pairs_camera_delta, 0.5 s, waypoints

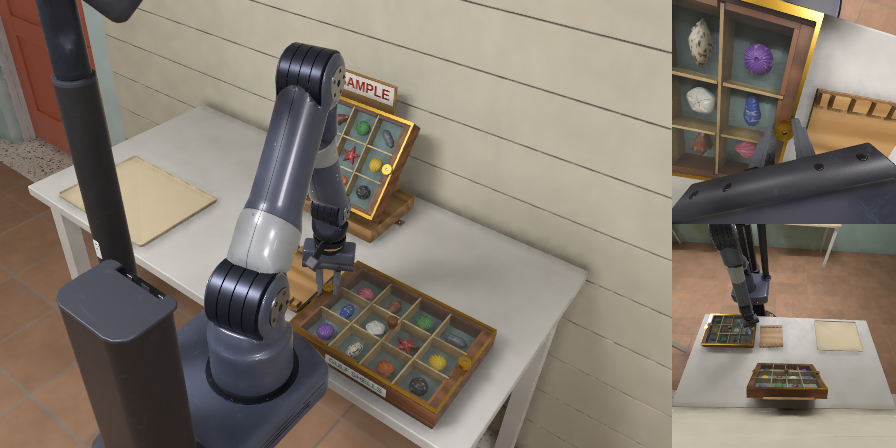R -18 142 1414, -3 79 61, -99 -10 7, 24. Base. Camera 1840, 3 -79 -61

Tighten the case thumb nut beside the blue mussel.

position x=+0 y=-1 z=+0 rotation rx=+0.9 ry=-24.9 rz=-19.1 grip=+15 | base forward=+0 left=+0 turn_left=+0.0
